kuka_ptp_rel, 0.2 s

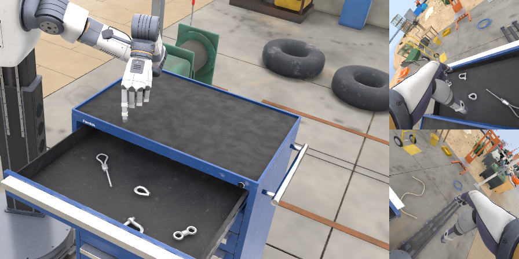R joints 110 15 -86 115 74 -96 98, 448 38 1198, 0 0 -100, 100 0 0, 96, tips 15 -12 123, 21 106 124, 4 106 125, -13 107 122, -28 104 102. L joints -30 59 69 121 79 -95 1, 341 524 1147, 0 0 -100, -100 0 0, 72, tips 15 12 123, 15 -105 124, 6 -43 74, -10 -40 66, -22 -39 60. Torso joints 774. Base. Camera 1452 720 1835, -84 -1 -55, -8 99 12

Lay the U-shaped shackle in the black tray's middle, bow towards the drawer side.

R: PTP_REL {A1 0.02, A2 -0.24, A3 -0.03, A4 -0.18, A5 0.01, A6 -0.05, A7 0.03}
L: PTP_REL {A1 -0.01, A2 -0.07, A3 -0.01, A4 -0.21, A5 0.00, A6 0.06, A7 -0.23}
L: GRIP(71.3)
SET_base({forward -5.8, left 2.9, turn_left -1.12})
